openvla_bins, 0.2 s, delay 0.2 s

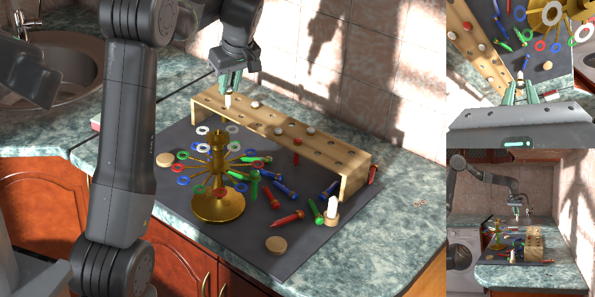R 13 -145 1452, -13 63 76, -87 30 -40, 20. Base. Camera 996, 0 -80 -60

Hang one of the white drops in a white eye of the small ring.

131 136 93 127 120 122 0 128 128 128
